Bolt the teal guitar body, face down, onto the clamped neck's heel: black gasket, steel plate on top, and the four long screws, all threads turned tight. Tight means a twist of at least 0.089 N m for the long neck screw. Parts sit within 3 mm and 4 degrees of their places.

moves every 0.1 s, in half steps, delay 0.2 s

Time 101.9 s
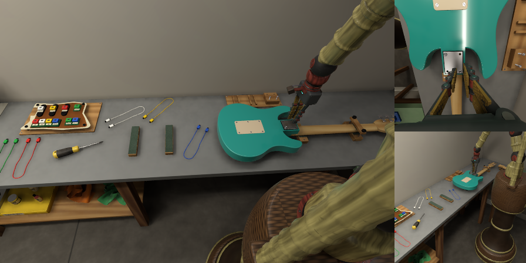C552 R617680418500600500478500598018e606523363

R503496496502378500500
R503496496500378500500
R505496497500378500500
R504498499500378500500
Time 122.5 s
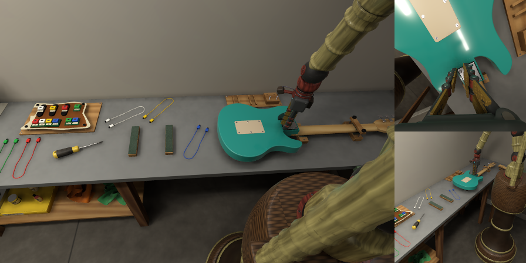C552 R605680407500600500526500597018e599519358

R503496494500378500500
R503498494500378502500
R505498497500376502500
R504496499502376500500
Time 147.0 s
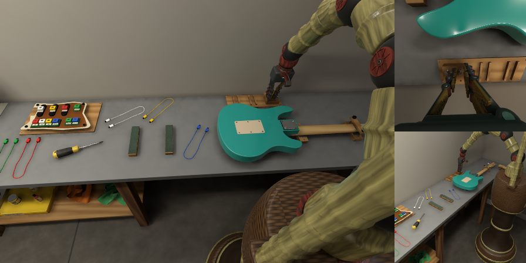C552 R604691465499599510400500491018e598547383

hold
hold
hold
hold
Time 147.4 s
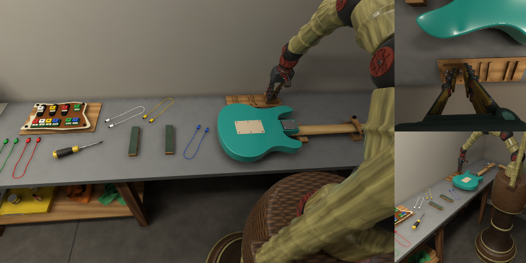C552 R604691465499599511400500491015e598547383

hold
hold
hold
hold
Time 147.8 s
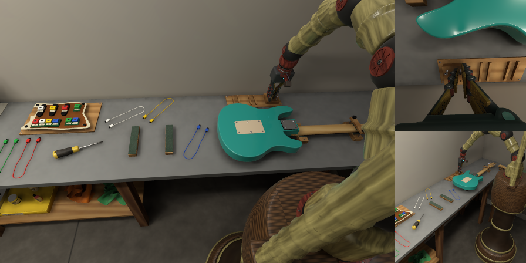C552 R604691465499599511400500491008e598547383

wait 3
R499494496
R499482496
R500468498
R500456500
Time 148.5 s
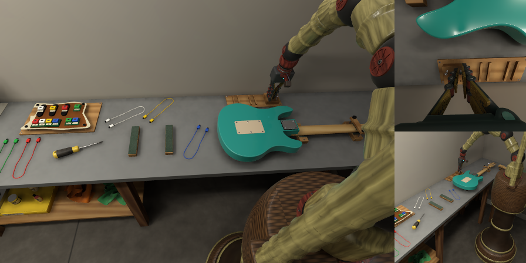C552 R604690465499599511400500491008e598547383

R500450498
R500456498
R500468498
R500484498
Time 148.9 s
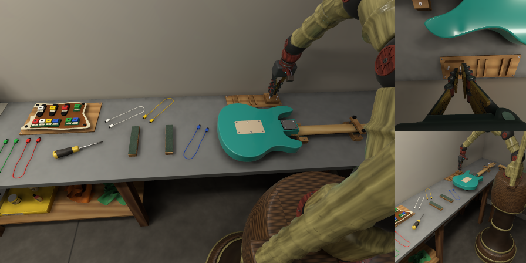C552 R604682465499599511400500491008e598542381

hold
hold
hold
R500482488
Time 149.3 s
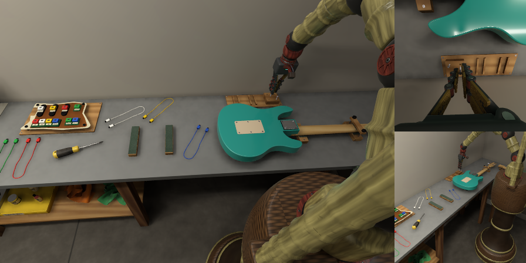C552 R604679465499599511400500491008e598539380

R503466476
R505450462
R508446447
R516456428
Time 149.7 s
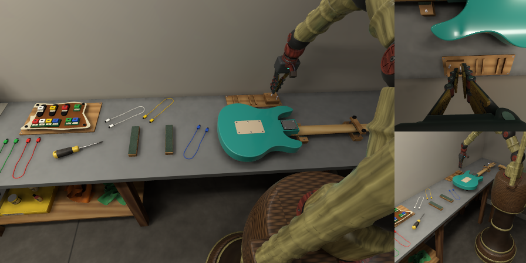C552 R604675462499599511400500491008e598536377

R521470410
R527484399
R530492396
R531498392
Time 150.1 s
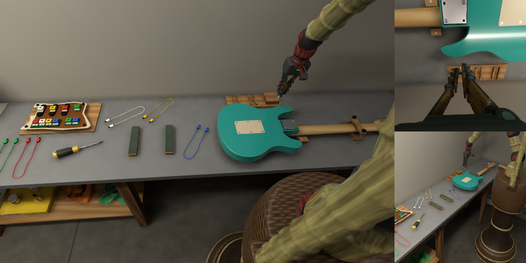C552 R608667446499599512400500491008e599524367

R529498393
R528498395
R527498401
R524500417
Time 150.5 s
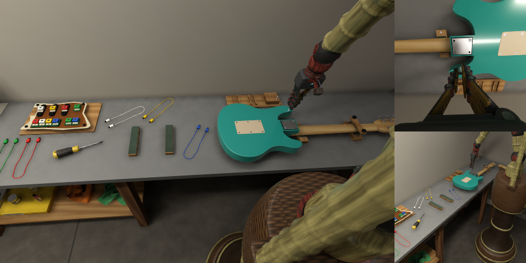C552 R614667423499599511400500491008e603515356

R516502438
R509510465
R503514484
R501510494
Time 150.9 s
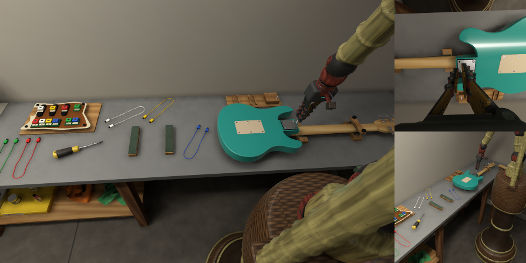C552 R619668408499599511400500491008e605510347

hold
hold
hold
hold
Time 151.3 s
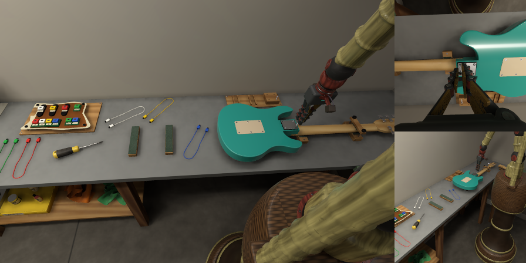C552 R619670407499599510400500491008e606511348

hold
hold
hold
hold
R501500496
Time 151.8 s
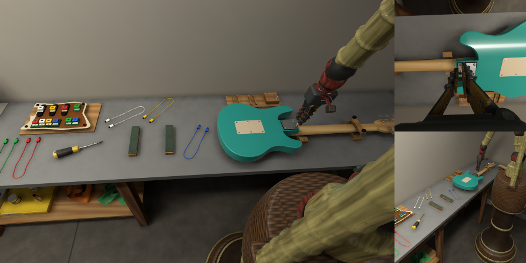C552 R619670407499599511400500491008e606511348

R501504494
R501508494
R501506496
R500504498
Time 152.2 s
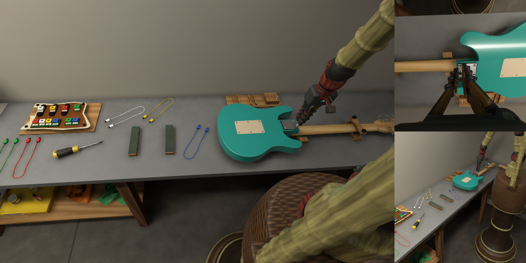C552 R619671406499599511400500491008e606512348

R500502498
R498504498
R498502498
R500504498
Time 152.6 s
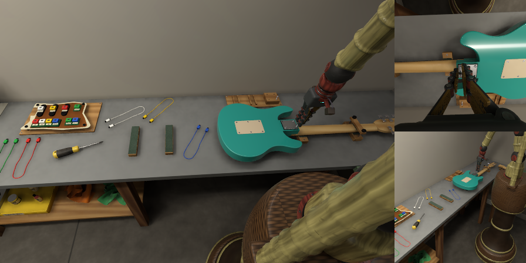C552 R619673406499599511400500491008e607513349

R500504498
R500502498
hold
hold
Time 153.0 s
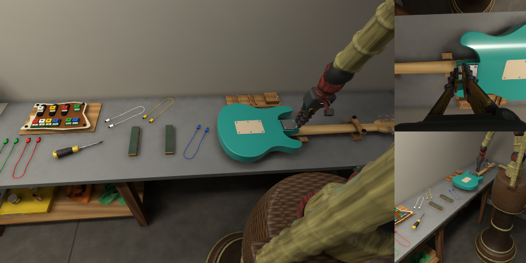C552 R619674406499599511400500491008e607514350

R498510498
R498522498
R498526498
R500520498
R501516496
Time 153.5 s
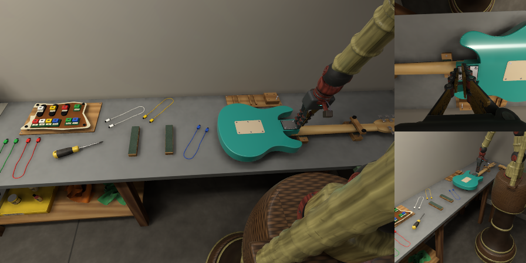C552 R619677406499599510400500491008e607516352

R499510496500502500500
R498502500496514501500
R498500500490530500500
R496500501490560500500
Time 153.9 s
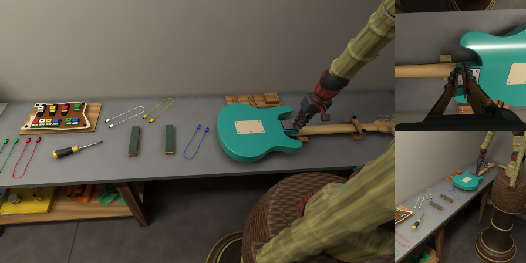C552 R619681406499599510400500491008e608518354

R494500501491586502500
R494500501493602503500
R495500503495606505500
R495500503497608504500
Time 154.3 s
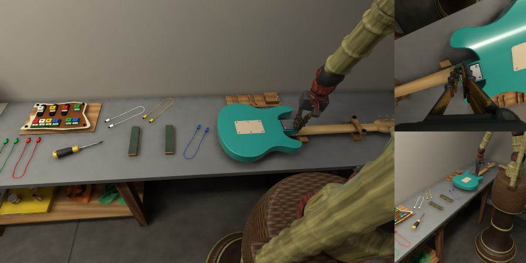C552 R618681407501600503405500532008e606519357

R495502503500608502500
R497502504500608500500
R497502506500608500500
R499502506500608500500
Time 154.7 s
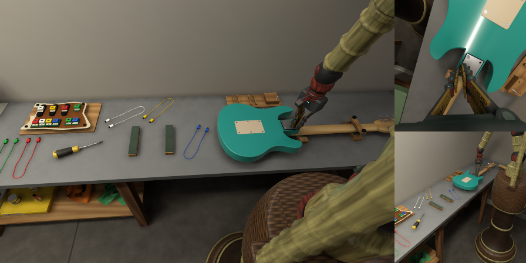C552 R617681407500600500455500589008e606520358

R499502506500608500500
R501502504502608500500
R501502504502608498500
R501502504500608500500
